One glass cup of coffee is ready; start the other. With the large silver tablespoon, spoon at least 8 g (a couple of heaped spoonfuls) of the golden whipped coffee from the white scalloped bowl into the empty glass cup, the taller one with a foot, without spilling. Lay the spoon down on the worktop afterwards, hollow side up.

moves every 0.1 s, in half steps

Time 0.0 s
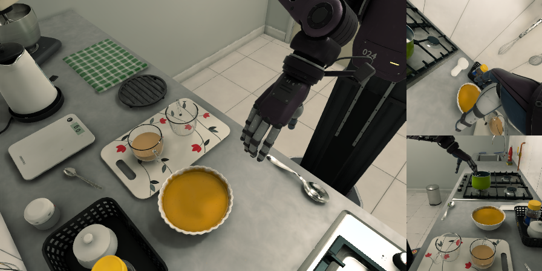C550 R533592322500600500429500430081t513490603i518589604m503590605r489590602l476588586e530539403

R504498500
Rm500499500
Ri498500500m500484499r500491501l500498501
Ri496500500m500463488r500464495l502480506
Ri496500500m501453468r502446473l505455497
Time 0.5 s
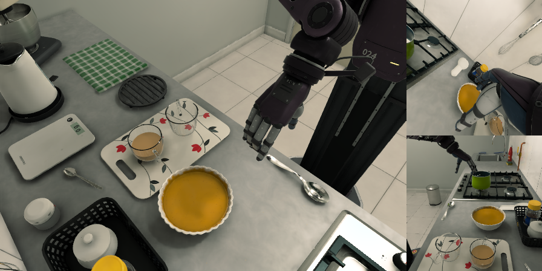C550 R534591322500600500429500430073t513490603i515589604m503562599r489566601l477576590e530538403

Ri497500500m502464463r502456456l506448473
Rm501484473l503467461
Rm501496488l502489470
Rm500499494l500500486
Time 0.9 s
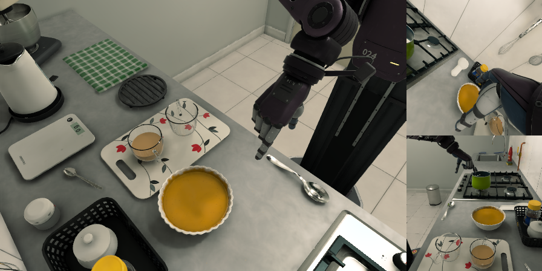C550 R534591322500600500429500430061t513489603i513589604m505537566r491533560l482532554e530538403

Rt500501500i500499500m500500496r500501496l501501495
R507506505501500496500t500508501i499491500r500501496
R515516512505500491500t500512496i500487494
R525530520508500484500t500515490i500485488
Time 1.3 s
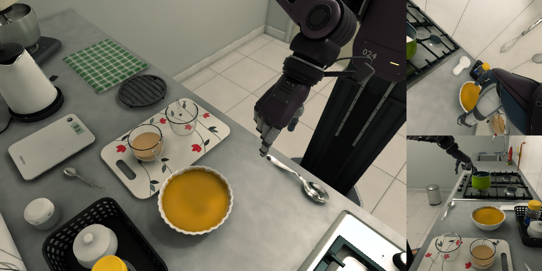C550 R535593323504600502429504430044t513500603i513576602m505537563r491534556l482533550e530539404

R534542528511500476500t500513487i501489488
R539550534512500473500t500510490i500490493
R541552534513500471500t501511495i501490498
R541552534513500471500t501510498i501489499
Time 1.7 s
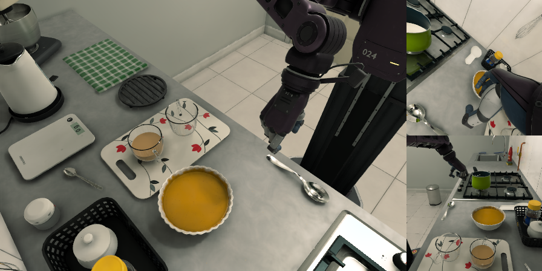C550 R542603330522597510431522431023t514514591i514563592m505537563r491534556l482533550e527544405

R542552535514500469500t501510500i501494500
R541552534513500471500t500506498i501494497m500500499r500500499l500500499
R539554534512500473500t500499500i501496500m501500500r501500500l500499500
R537556533514500475500t500502499i500496499r500500499l500499500
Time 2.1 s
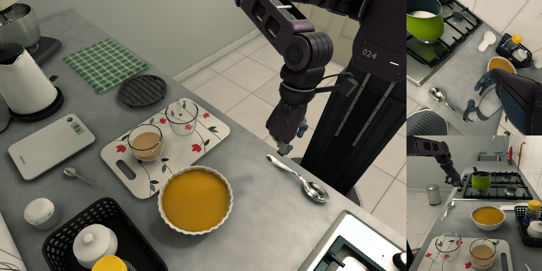C550 R549612336538591516436539433013t514521590i515556590m505537562r492534555l482533550e523551407

R534556530513500477500t501508497i502487495m500500498r500501498l500500499
R531558526510500478500t500502500i500500501m499500500r499500500l500501500e490534503
R528558523507500481500t500502499i500498500r500500501
R525558520506500485500t500499502i499506503l500500501
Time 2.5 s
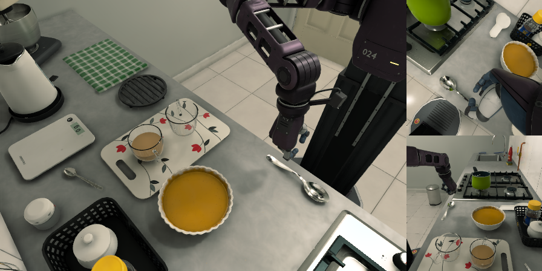C550 R556624342552582523444553437007t514524589i515551590m505537562r491534555l482533550e521558408

R520560516505500491500m500500501
R514556509
R509552505
R507546505
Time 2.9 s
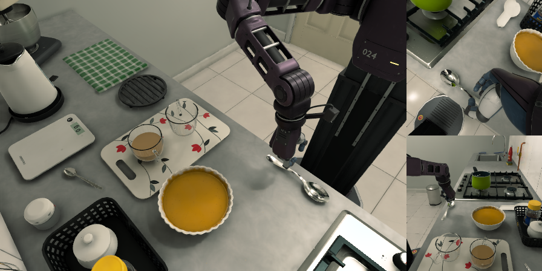C550 R558635344554580525445556438008t514525591i515554591m505537563r492534556l482533550e521564407

R507540505500500500500
R506528502
R504520501
R502512501
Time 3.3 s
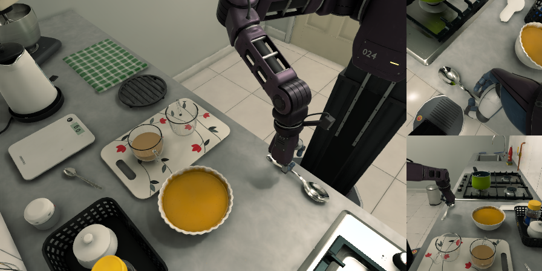C550 R559641345554580525445556438008t514525591i515554591m505537563r492534556l482533550e520568406

hold
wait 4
R504498500
R506498500
hold
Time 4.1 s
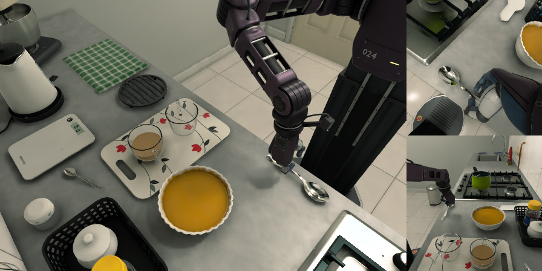C550 R559641345554580525445556438008t514525591i515554591m505537563r492534556l482533550e520569406

hold
hold
R503510499
R503524499
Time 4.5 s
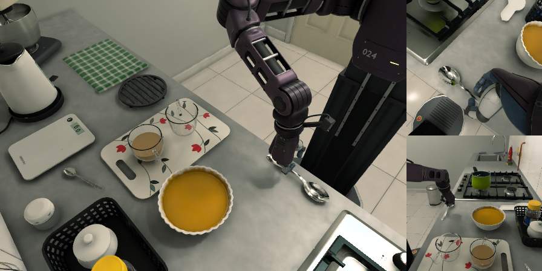C550 R559642345554580525445556438008t514525591i515554591m505537563r492534556l482533550e520569406

R503542499
R503550499498500499500e501524492
R506546502
R505536504
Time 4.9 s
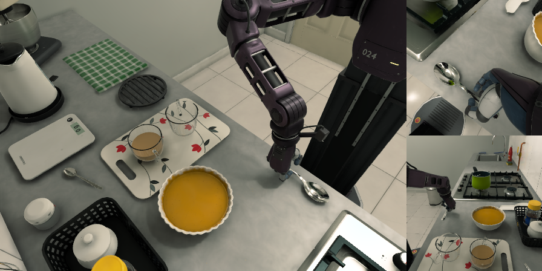C550 R559651345555580524446556437008t514525591i515554591m505537563r492534556l482533550e521573404

R507524505500500500500
R505516504
hold
R504502501
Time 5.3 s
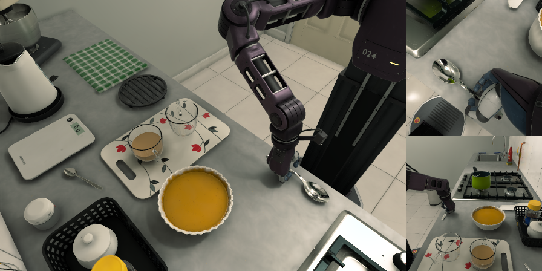C550 R560654345555580524446556437008t514525591i515554591m505537563r492534556l482533550e521576404

hold
hold
hold
R503502499
R503504499
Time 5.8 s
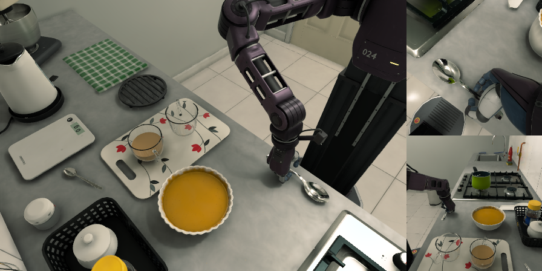C550 R560654345555580524446556437008t514525591i515554591m505537563r492534556l482533550e521576404

R503504499
hold
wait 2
R502502501
R502504501
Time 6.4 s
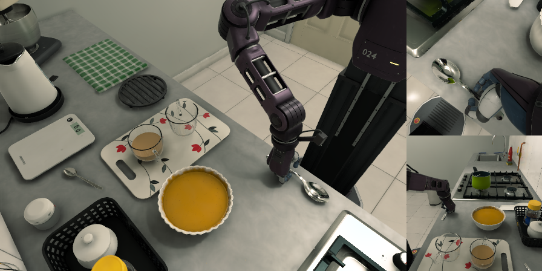C550 R560655345555580524446556437008t514525591i515554591m505537563r492534556l482533550e521576404

R502504501
hold
hold
R503502499t500505500i500496501
R503504499
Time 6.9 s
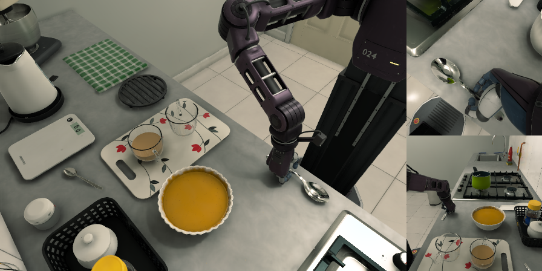C550 R560655345555580524446556437005t514527591i515552592m505537563r492534556l482533550e521577404

Ri500495500
Ri500495500
Rt500502500i501495500
Rt500502500i501495500
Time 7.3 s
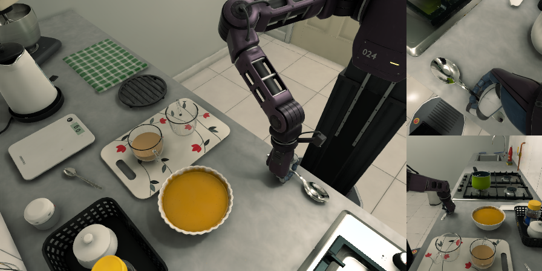C550 R560656345555580524446556437000t514530591i516547592m505536562r492534556l482533550e521577404

Rt500499499i500499499
Rt501508495i501491494m500500499r500500499l501500499
Rt503517488i504484487m500500497r500500497l501500498
Rt504522484i505480483
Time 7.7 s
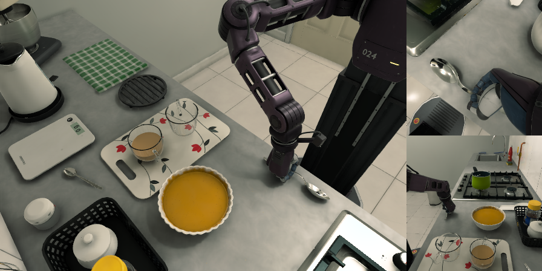C550 R560656345555580524446556437000t515533588i516543590m505536560r492534554l482533549e521577404

Rt503519487i504483486m500500497l501500498
Rt503520487i504482486m500500497r500500498l500500498
Rt504520487i505481486r500500498
Ri504481485m500500497r500500498l500500498
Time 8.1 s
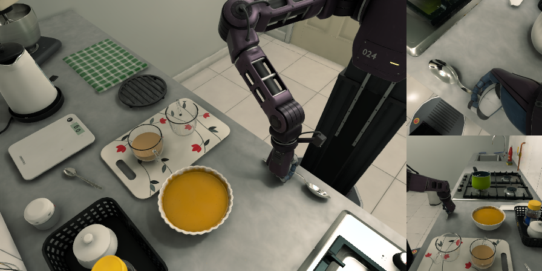C550 R560656345555580524446556437000t514534588i516543590m505536557r492534551l482533547e521577404

Rt505520486i505480484r500500498
hold
Rm500500498r500500498l500501498
R504492501
R504478501
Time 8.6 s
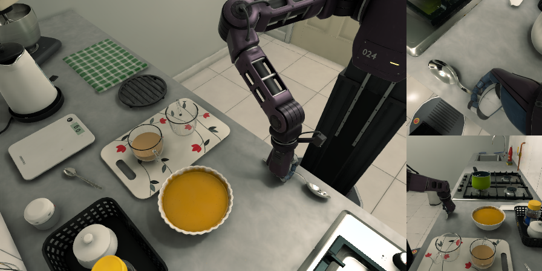C550 R560655345555580524446556437000t514534589i516542591m505537554r492533549l482534544e521577404

R503460499m500501499r500501499l500501499
R503444499
R502438501
R502440501
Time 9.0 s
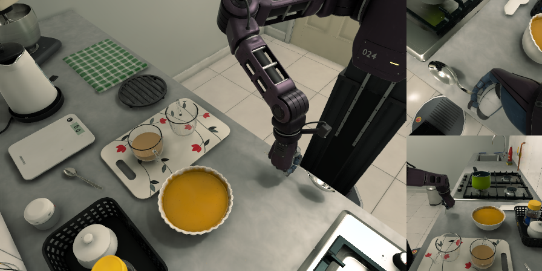C550 R560646345555580524446556437000t514534589i516542591m505537553r492534548l482535544e521571406

R502452501r499501499l500501499
R503464499
R504476500
hold
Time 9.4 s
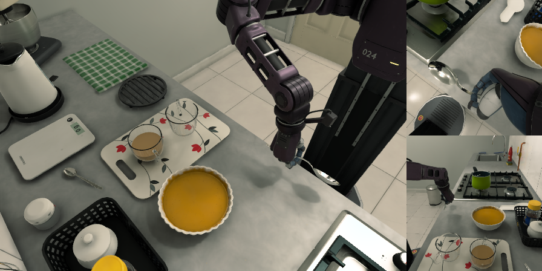C550 R560639345555580524446556437000t514534589i516542591m505537553r491535547l482536543e520567407

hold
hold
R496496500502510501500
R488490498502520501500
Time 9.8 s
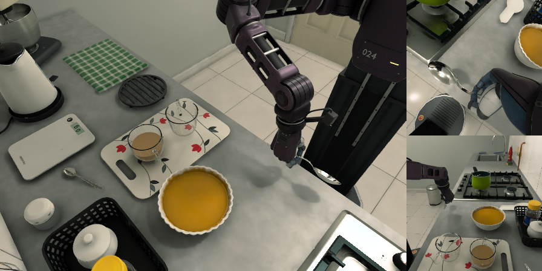C550 R560638345555580524445556439000t514534589i516542591m505537553r491535547l482536543e520567407

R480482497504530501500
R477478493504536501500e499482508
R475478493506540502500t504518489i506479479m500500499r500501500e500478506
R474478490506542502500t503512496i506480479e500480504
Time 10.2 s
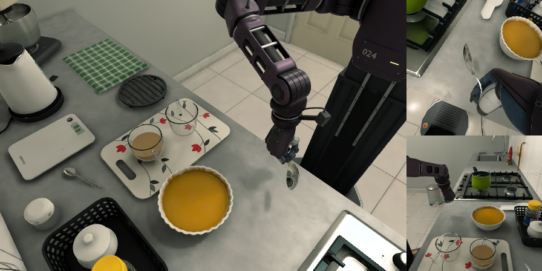C550 R555635344559580513432557454000t517546579i517539590m505538553r491535547l482536543e520564409

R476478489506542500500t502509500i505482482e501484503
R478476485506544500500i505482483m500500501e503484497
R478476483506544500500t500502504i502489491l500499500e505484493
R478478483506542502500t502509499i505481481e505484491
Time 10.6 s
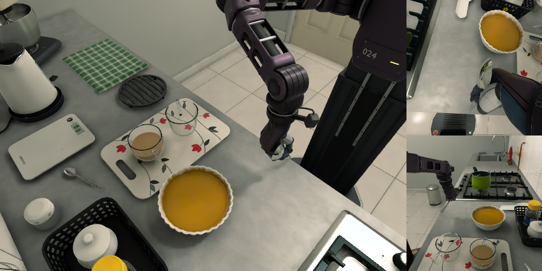C550 R550630341560580499422559478000t516546580i517539591m505538553r491536547l481535543e521561408

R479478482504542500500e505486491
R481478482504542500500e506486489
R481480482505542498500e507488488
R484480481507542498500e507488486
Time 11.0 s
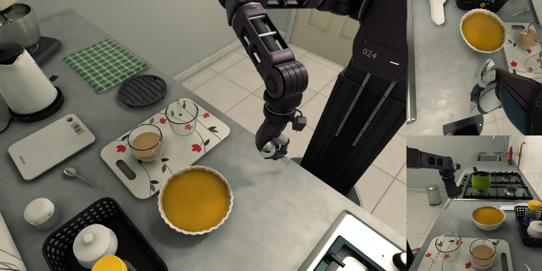C550 R545626337559580484420560503000t516547580i517539591m505538553r491536547l481535543e522558406

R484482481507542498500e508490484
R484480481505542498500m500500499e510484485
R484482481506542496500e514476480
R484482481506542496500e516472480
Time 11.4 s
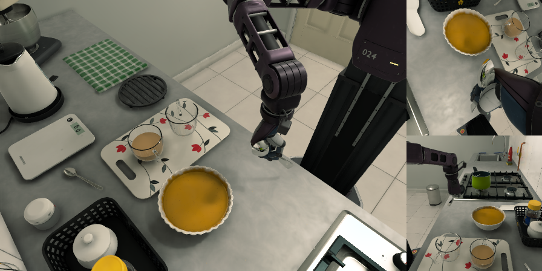C550 R541623333554579472425561527000t516547580i517539591m505538552r491536547l481535543e524555403

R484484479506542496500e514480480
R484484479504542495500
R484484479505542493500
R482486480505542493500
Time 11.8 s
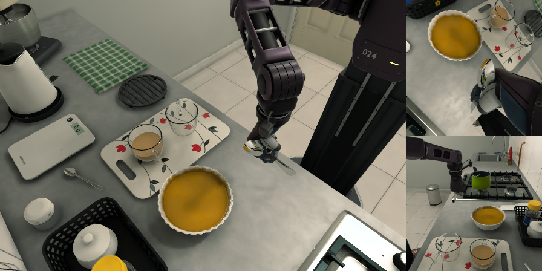C550 R538620329548578460439562549000t516547580i517539591m505538552r491536547l481535543e526553400

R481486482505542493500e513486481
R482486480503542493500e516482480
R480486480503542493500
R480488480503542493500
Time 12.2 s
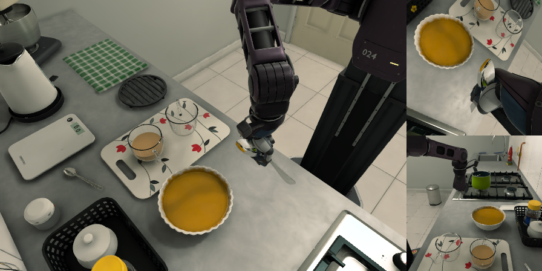C550 R533618325539577450458564565000t516547580i517539591m505538552r491536547l481535543e528551396

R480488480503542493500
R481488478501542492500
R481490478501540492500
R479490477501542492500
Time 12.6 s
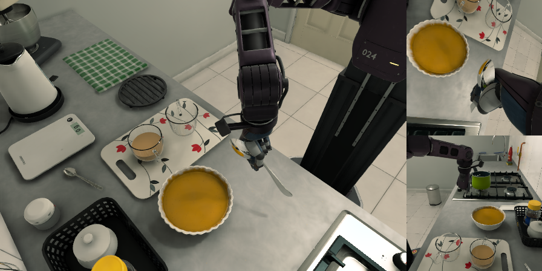C550 R528616320528576441482564574000t516547580i517539591m505538552r491536547l481535543e530552393

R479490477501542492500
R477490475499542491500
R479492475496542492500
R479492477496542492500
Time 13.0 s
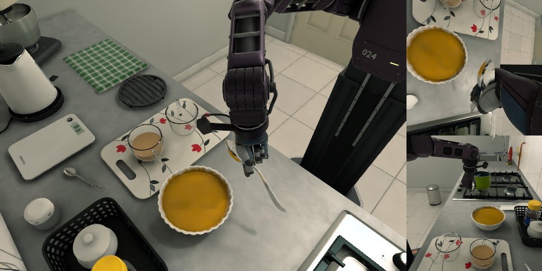C550 R523614315515574435507565576000t516547580i517539591m505538552r491536547l481535543e531554389

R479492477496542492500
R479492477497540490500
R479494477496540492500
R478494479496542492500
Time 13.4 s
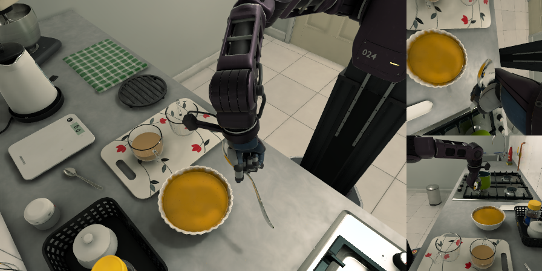C550 R518613311501573431531565569000t516547580i517539591m505538552r491536547l481535543e533557386

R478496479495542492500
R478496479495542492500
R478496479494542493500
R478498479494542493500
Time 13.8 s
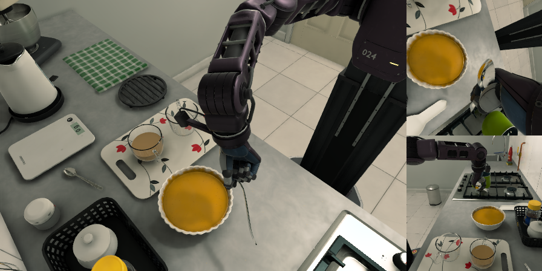C550 R512612307486571431553565555000t516547580i517539591m505538552r491536547l481535543e535560382

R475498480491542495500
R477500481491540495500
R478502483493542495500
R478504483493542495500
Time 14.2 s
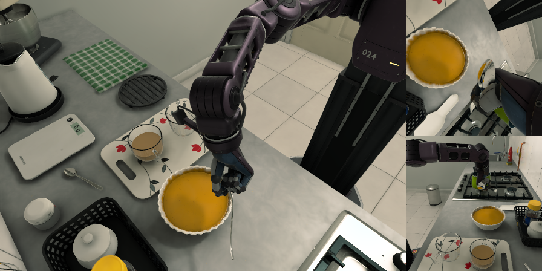C550 R507612303471568433567565538000t516547580i517539591m505538552r491536547l481535543e537562380

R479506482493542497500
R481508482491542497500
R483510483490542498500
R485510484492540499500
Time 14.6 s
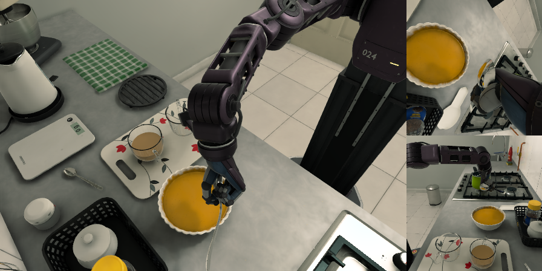C550 R502614300455566440576564514000t516547580i517539591m505538552r491536547l481535543e538565378

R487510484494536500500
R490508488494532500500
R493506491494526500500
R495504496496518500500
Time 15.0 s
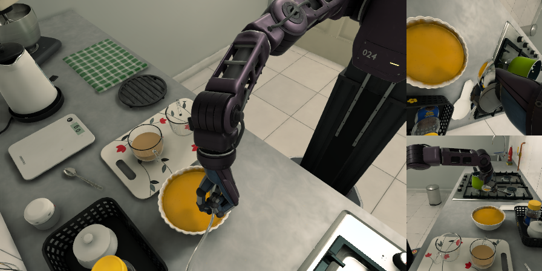C550 R498616297442564450577563491000t516547580i517539591m505538552r491536547l481535543e540567376

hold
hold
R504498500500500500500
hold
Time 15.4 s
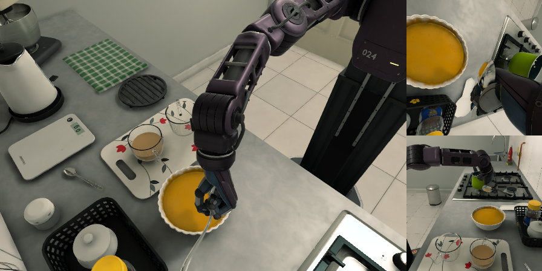C550 R498616297440563452576563487000t516547580i517539591m505538552r491536547l481535543e540567376

hold
hold
R514502507500496500500
R527506514500490500500
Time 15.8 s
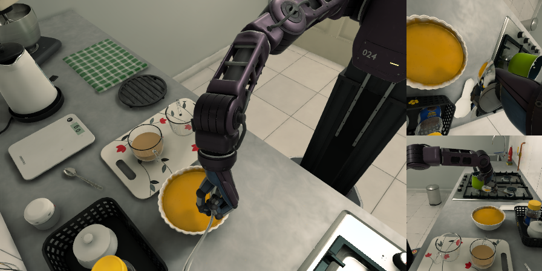C550 R498617297440564451577563488000t516547580i517539591m505538552r491536547l481535543e539566376

R541508522500484500500
R552510526500478500500
R558510528500476500500
R560512529500474500500e471484545
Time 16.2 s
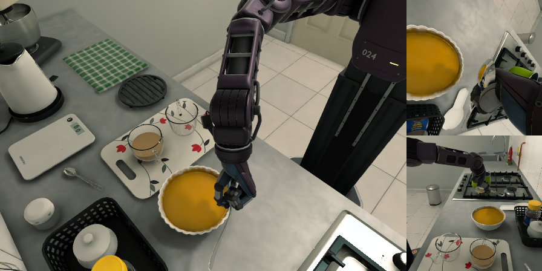C550 R509619302447563443577564499000t516547580i517539591m505538552r491536547l481535543e532560385

R559512531501474498500
R557514530501474498500
R555516531500474500500
R550516531500474500500
